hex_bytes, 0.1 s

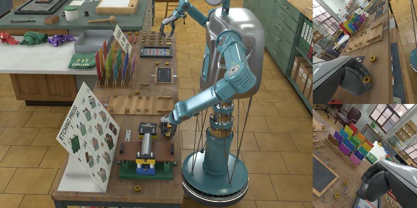R 76 739 2055, 0 100 0, -100 0 4, 27, tips 14 26 124, 21 68 125, 4 68 125. L 59 940 1222, 0 100 0, 66 0 -75, 17, tips 15 -32 123, 24 -65 125, 6 -64 124. Base. Camera 949, 0 53 85, 100 0 0

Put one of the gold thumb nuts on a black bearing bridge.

800800800800800800B6F8008008008008008008008008007FE7FB7C6800800800F91800800800800800800800800800800800800
